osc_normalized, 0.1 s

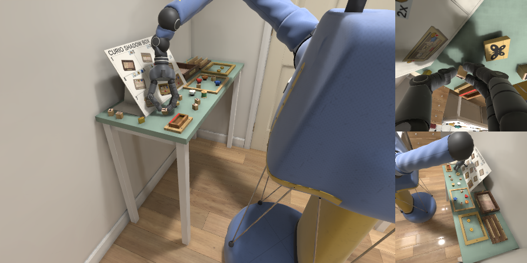R 628 -27 835, -18 36 -92, -80 -60 -8, 13, tips 0 -20 176, 15 12 176, -15 19 179. Base. Camera 204 686 1258, 29 -78 -56, -93 -36 1

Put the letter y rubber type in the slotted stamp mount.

[0.000, 0.000, 0.000, 0.000, 0.000, 0.000, 1.00, 0.000, 0.000, 0.000, 0.000, 0.000, 0.000, 0.000, 0.006, 0.000, 0.000, 0.000, 0.000]
